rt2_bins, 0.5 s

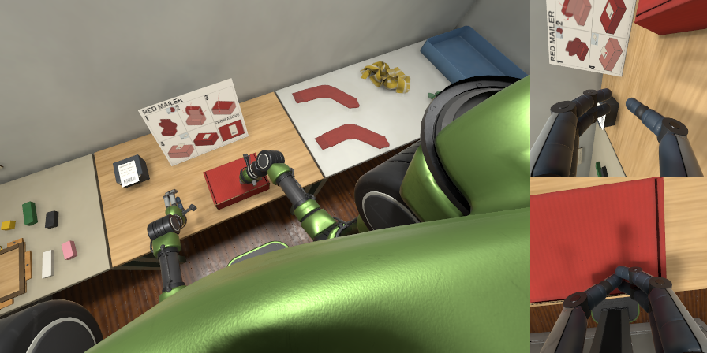R 444 -108 114, 20 -1 -98, -3 -100 0, 0, tips 0 -4 145, 12 4 146, -12 5 146. L 487 205 140, 89 -4 -46, -46 -10 -88, 19, tips 0 19 145, 12 -18 146, -12 -18 146. Base. Camera 85 -23 1025, 35 -15 -92, -39 -92 0

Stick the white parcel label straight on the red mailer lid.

0 186 91 136 119 163 158 255 128 128 128 128 128 128 128 128 128 187 204 121 140 132 128 215 128 128 128 128 128 128 128 128 128 128 128 128
